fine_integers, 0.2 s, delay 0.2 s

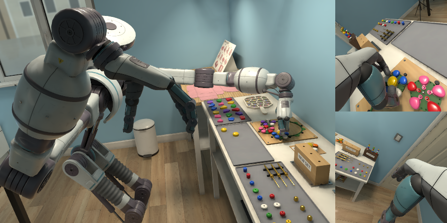R 475 -702 1300, 0 0 -100, 100 0 0, 119, tips 21 -14 152, 30 130 154, 6 130 155. L 906 15 883, 0 2 -100, 11 99 2, 19, tips 25 -30 133, 26 -84 135, 8 -54 86. Camera 611 -1231 1546, -19 91 -37, 98 15 -13
47532,-70163,130039,22200,22197,59,11900,2127,-1360,15190,2995,12960,15360,574,13028,15451,90637,1468,88253,-1692,-31324,-269,1862,2503,-3009,13322,2564,-8392,13480,841,-5429,8568

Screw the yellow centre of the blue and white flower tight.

47531,-70273,129959,22202,22200,40,11900,2124,-1353,15192,2996,12954,15362,572,13023,15453,90535,1626,88384,7664,-30402,-191,2015,2402,-3002,13294,2536,-8580,13469,840,-5419,9187
